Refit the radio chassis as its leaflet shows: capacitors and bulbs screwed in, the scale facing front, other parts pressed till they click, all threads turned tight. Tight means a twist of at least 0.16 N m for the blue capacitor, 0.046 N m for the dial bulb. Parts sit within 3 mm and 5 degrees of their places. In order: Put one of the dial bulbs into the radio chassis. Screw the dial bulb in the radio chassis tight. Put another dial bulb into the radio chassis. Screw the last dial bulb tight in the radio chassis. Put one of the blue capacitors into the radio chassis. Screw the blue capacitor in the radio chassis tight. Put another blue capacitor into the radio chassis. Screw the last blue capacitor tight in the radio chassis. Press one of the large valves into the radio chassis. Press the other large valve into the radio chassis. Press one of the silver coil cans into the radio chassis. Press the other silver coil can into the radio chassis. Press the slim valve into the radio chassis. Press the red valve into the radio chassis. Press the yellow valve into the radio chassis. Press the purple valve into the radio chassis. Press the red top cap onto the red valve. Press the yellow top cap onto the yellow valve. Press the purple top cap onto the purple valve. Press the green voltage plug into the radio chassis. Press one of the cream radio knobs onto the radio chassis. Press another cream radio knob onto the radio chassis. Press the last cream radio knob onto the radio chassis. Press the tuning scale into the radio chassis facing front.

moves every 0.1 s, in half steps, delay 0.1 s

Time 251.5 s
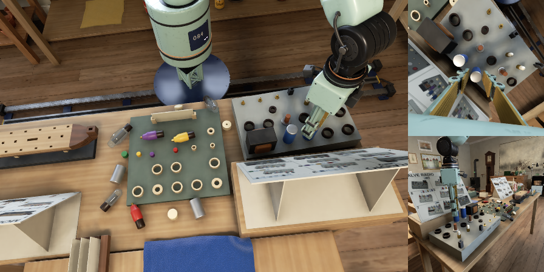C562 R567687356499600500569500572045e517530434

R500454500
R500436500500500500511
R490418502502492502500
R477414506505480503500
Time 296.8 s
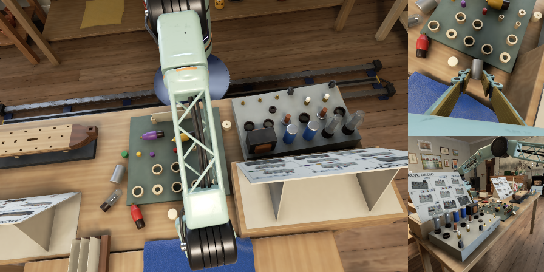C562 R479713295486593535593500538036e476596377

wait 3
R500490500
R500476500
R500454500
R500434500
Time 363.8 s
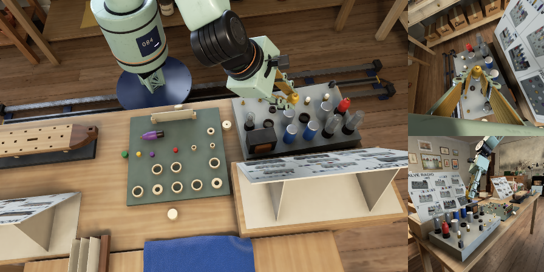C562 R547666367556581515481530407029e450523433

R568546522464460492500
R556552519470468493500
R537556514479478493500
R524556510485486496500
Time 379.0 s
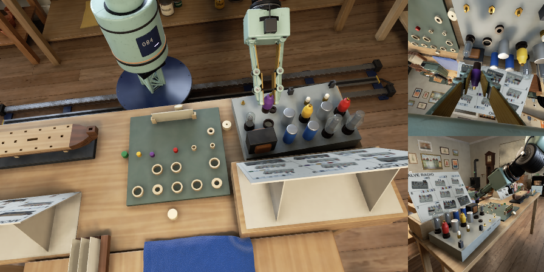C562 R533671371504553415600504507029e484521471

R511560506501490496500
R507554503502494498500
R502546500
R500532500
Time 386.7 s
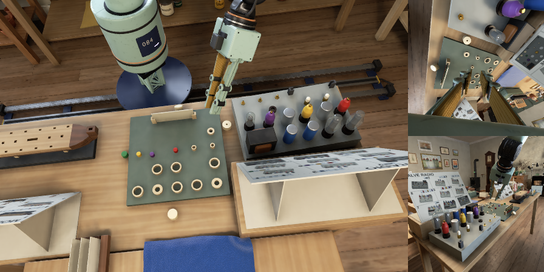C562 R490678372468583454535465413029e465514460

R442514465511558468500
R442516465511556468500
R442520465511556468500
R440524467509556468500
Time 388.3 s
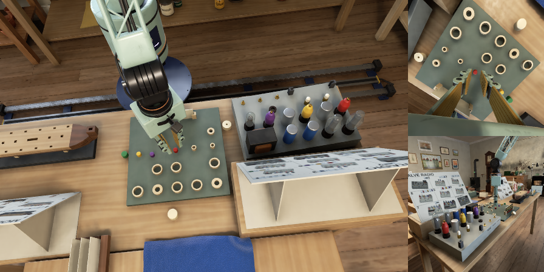C562 R456703351500600500419500442029e431526421

hold
hold
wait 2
R500506502
R501516504
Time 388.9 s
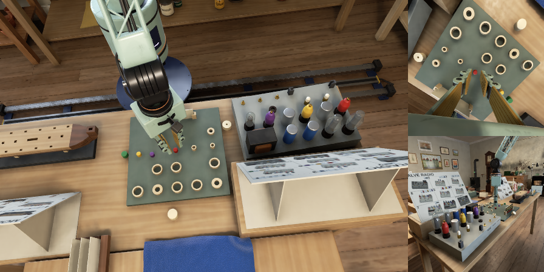C562 R456703351500600500419500442029e432526421

R503528504
R502536502
R500530502
R500520500
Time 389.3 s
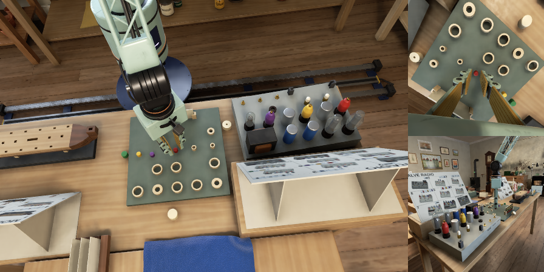C562 R456709352500600500419500442029e433529418

R500508500
hold
hold
R500500500500500500471
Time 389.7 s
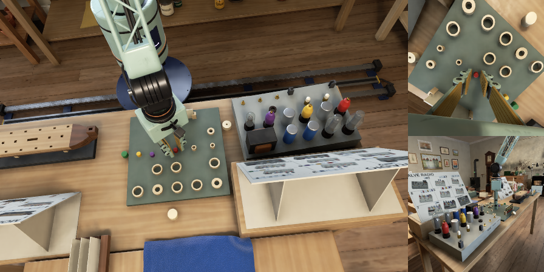C562 R456711352500600500419500442029e433531417

hold
hold
hold
hold
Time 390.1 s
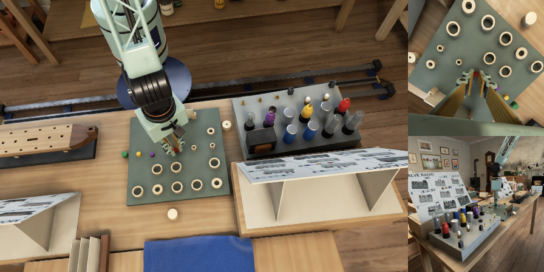C562 R456711352500600500419500442015e433531417

hold
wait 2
R500490500
R502476500
R506454499
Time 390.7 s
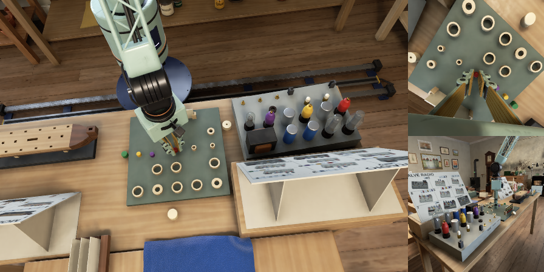C562 R456711352500600500419500442014e433530417

R514436498500498500500
R536418494500494500500
R559412491502492502500
R581414489502490502500
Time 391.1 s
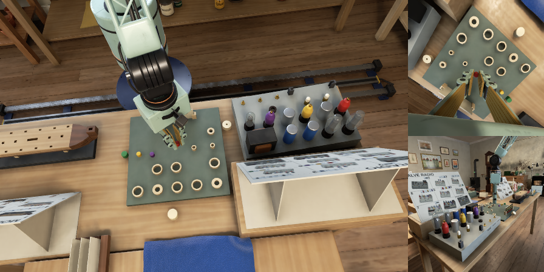C562 R460697351501600499420500440014e432523425

R597422489502488500500
R610432491500486500500
R616444494500486498500
R621454499502486498500
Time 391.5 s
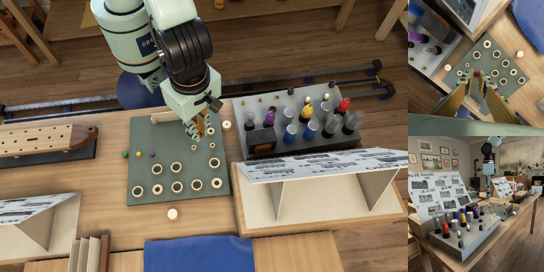C562 R480679349499600499425499433014e441520432

R624458503502484498500
R627464508500484498500
R627470512499486496500
R628476516499486496500
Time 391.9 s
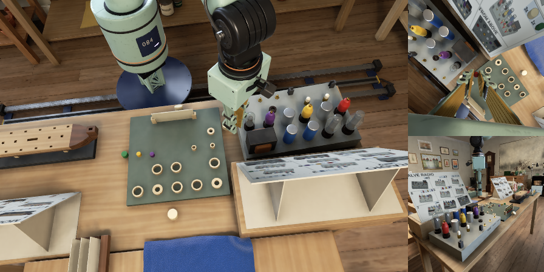C562 R506669349498600500433499425014e453524434

R629478520499484496500
R628482526499484496500
R628488530501486496500
R627492534501486496500
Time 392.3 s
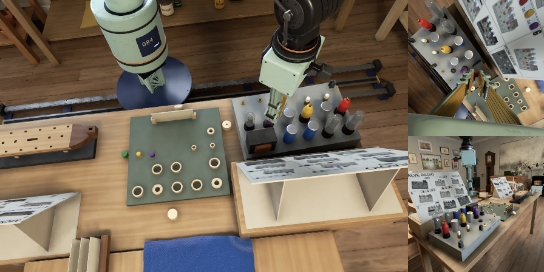C562 R538663355498600500443499418014e467530437

R626496539500484498500
R625498545500484498500
R625504547499486496500
R617512548499488496500
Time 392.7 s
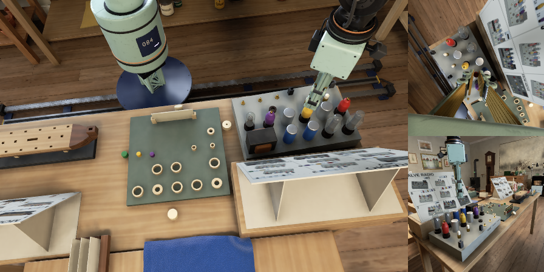C562 R565662363498600500453499412014e483538440

R611516549499488496500
R599522547501488496500
R582526542501490496500
R562530533499492496500
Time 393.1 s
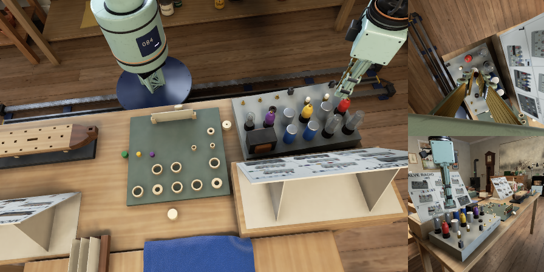C562 R587665374498600500461499408014e497549444

R549534527499494496500
R531538517
R518540509502498498500
R509532505
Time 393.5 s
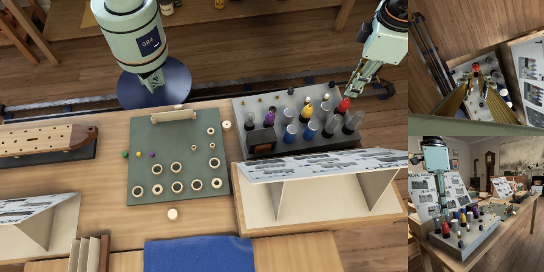C562 R596673379499600500464499407014e504555446

R502522502
hold
R500504500
hold
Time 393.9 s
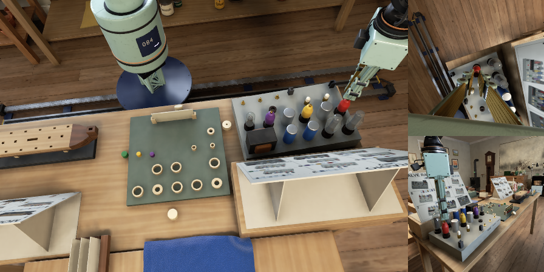C562 R597676379500600500465500406014e505557445

hold
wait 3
R500502498
R499506496
R501508496
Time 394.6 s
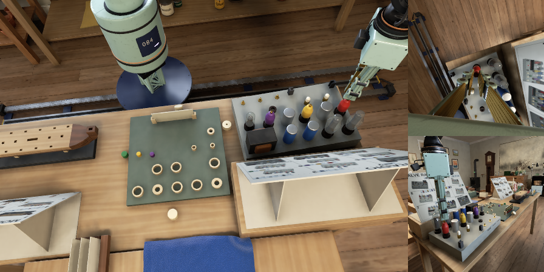C562 R597677379500600500465500406014e506557445

R502510498
R500510500
R500510500
R500506500
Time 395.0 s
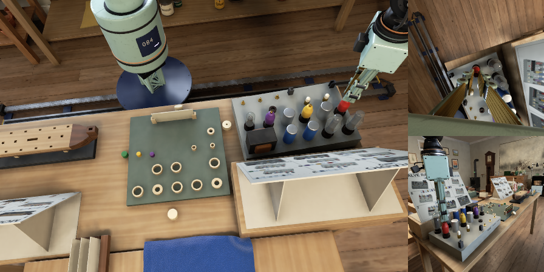C562 R597679378500600500465500407014e506558444

hold
hold
hold
R500504500
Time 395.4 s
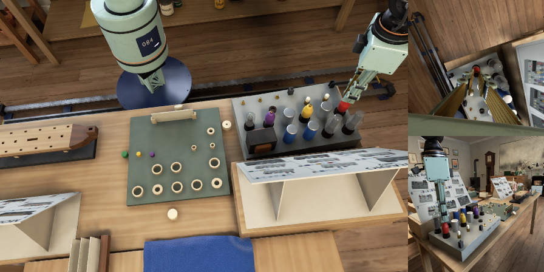C562 R597679378500600500465500406014e506558444

R500510500
R500512500
R500510500
R500512500
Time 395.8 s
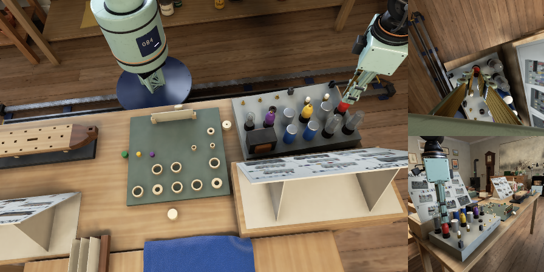C562 R597680378500600500465500407014e506559444

hold
R500514500
hold
hold
R500508500
R500504500
R500500500
R500496500
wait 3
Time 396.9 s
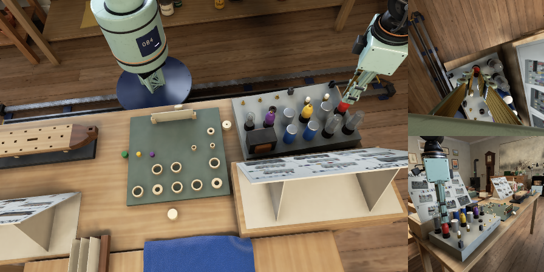C562 R597680378500600500464500407014e506559444

R500500500
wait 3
R500500500500500500511
hold
hold
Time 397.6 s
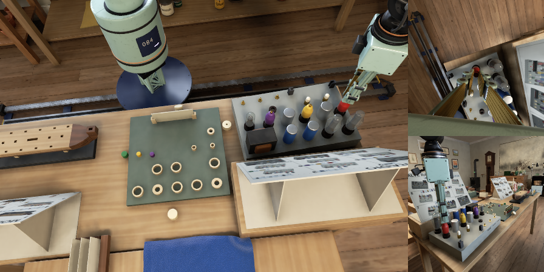C562 R597680378500600500465500406014e506559444

hold
hold
hold
R500488500
R498474500
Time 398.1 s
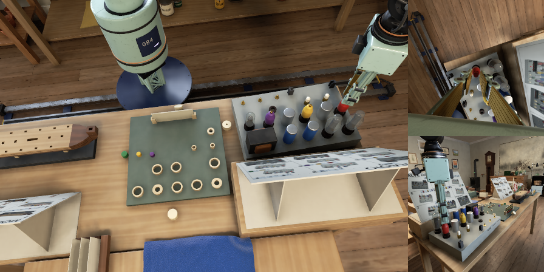C562 R597680378500600500465500406026e506559444

R489458498
R479450493500502500503
R449448484500506500500
R419452474500510500500
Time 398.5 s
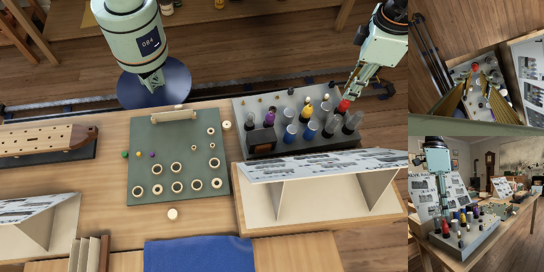C562 R595672378500600499464500407026e503554445

R395464466502512500500
R385472468502512502500
R380478469500514502500
R376482473500514502500
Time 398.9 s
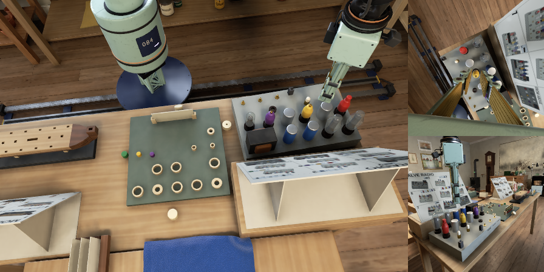C562 R571664370501600499455500411029e488540444

R375488475501514504500
R375490475503514504500
R375494477503514504500
R373496480501516504500
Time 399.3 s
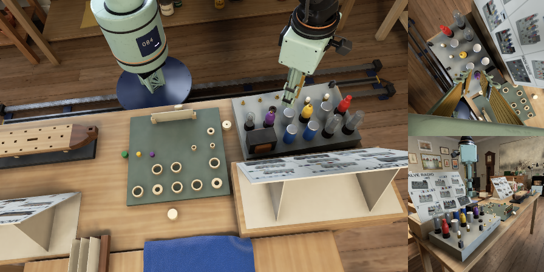C562 R547661366502600499447500415029e471527444

R376498483501516506500
R374500484501516506500
R374504484501516504500
R374506484501518504500
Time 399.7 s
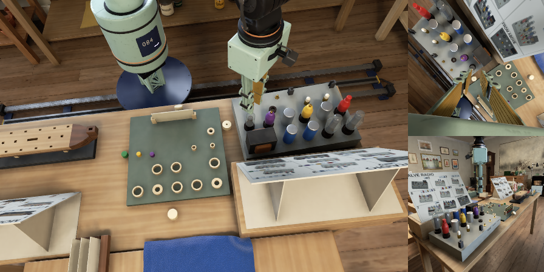C562 R516661362502600500436501423029e456518444

R374508484501518504500
R374514484501518504500
R374516484501518504500
R377520481501518504500
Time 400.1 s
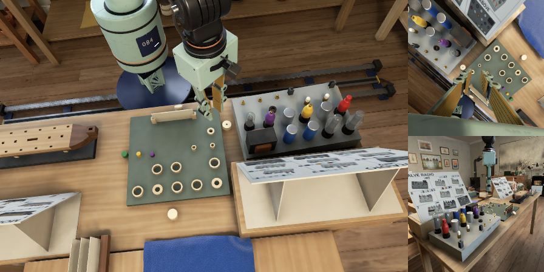C562 R488663358502600500426501433029e441512444

R377524479501520506500
R377530479501520506500
R381536478499520504500
R381540478499520504500
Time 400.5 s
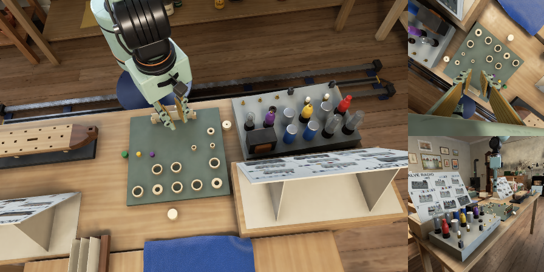C562 R464668355502600500418501443029e429511441

R385550478499520504500
R391560477501520504500
R404566483501518504500
R419572485499514504500
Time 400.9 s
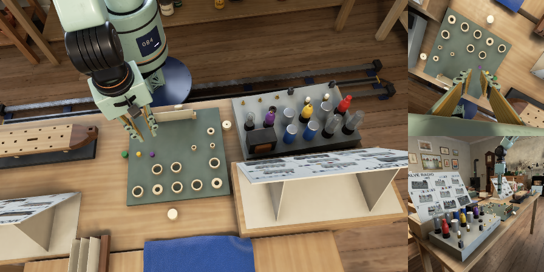C562 R437680350502600501409502458029e417513433

R440572491497510505500
R460568492497506505500
R479560495499504504500
R489552498
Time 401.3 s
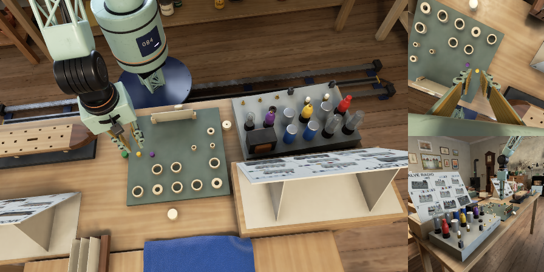C562 R425695348501600500407501464029e412519424

R498538500
R500522500
R500512498
hold
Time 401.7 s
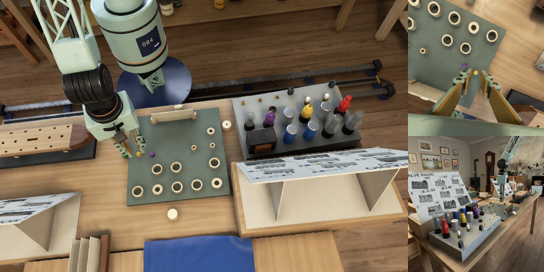C562 R424703348500600500407500465029e412524419

hold
hold
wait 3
R500506502
R501516504
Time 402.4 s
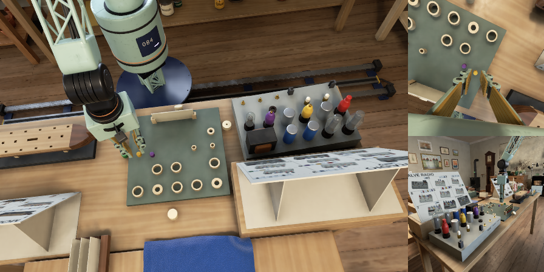C562 R424703348500600500406500465029e412524418

R501528504
R500536502
R500532502
R500522502
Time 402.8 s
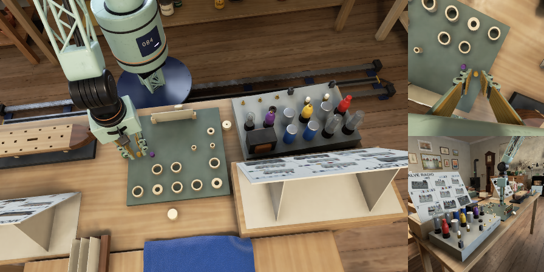C562 R424709348500600500406500465029e413527415

hold
R500502500
hold
R500500500500500500471
hold
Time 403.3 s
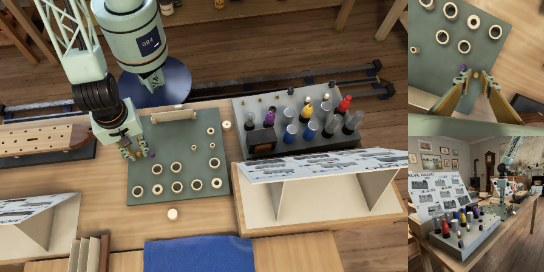C562 R424711349500600500406500465029e413529414

hold
hold
hold
hold
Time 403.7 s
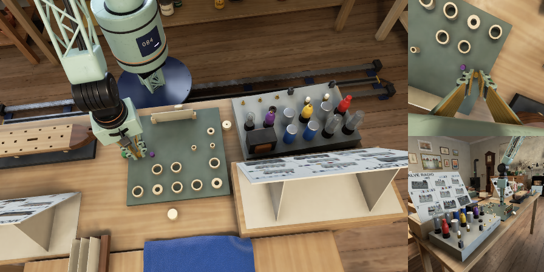C562 R424711349500600500406500465014e413528414

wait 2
R500490500
R502476500
R506454499
R516436497500498500500
R537418492500496500500
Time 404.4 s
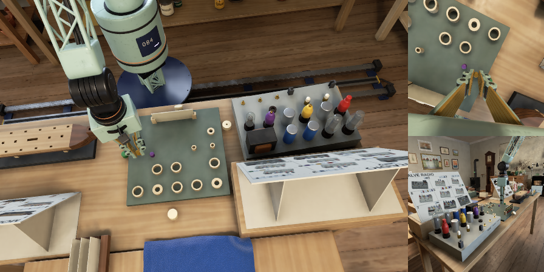C562 R425706348500600499406500465014e413525417

R559410489502492500500
R583414485502490502500
R601424484502488500500
R614434488502486500500
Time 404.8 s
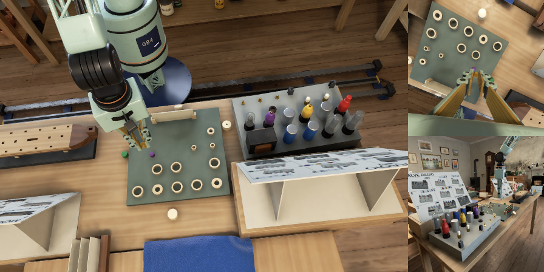C562 R436687346500600499408499460014e418518427

R618444491502484498500
R625452494500484498500
R625458498499484496500
R628466504501486496500
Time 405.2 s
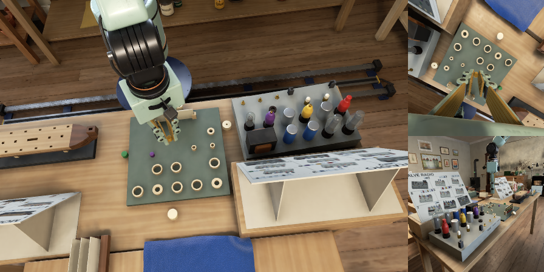C562 R462674344498600500413498450014e430517432

R629470510501486496500
R632474513502484498500
R630478518500484498500
R629484522499486496500
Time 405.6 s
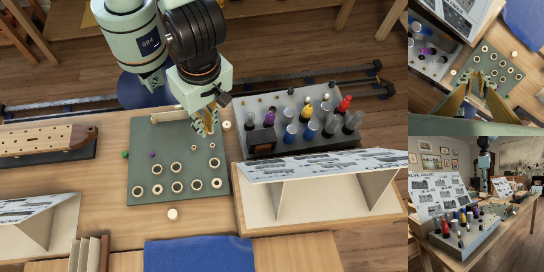C562 R489666346498600500420499441014e443519435

R628486528499486496500
R629490532499484496500
R627494536501484496500
R624500543501486496500
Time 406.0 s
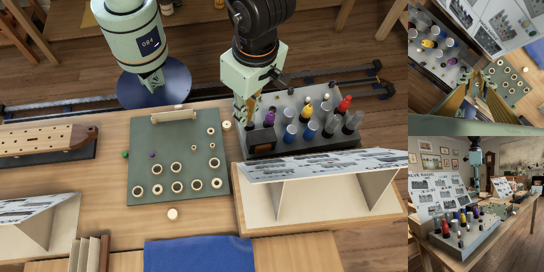C562 R517662352498600499427498432014e458523438

R625502547499486496500
R621508550499486496500
R613514549502488498500
R596520545501488496500
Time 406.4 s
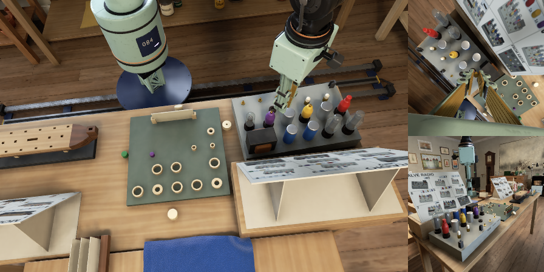C562 R544662362498600499434498425014e472529442

R582526542501490496500
R564528534499492496500
R549534527499494496500
R531538517
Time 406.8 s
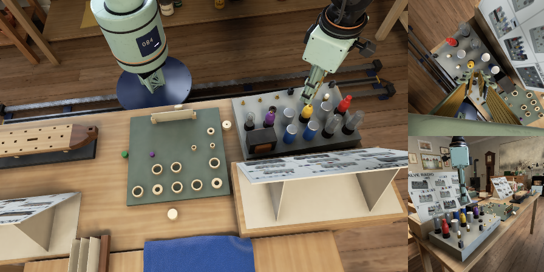C562 R563667371498600500440499420014e483536444

R518538511502498498500
R509534505
R502524502
R500510500
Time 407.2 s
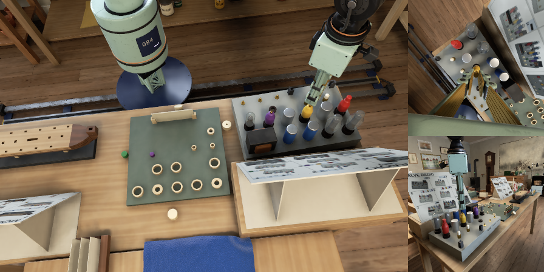C562 R567674374499600500442499419014e488539444

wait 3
R500500500
hold
hold
R500502498
R499506496
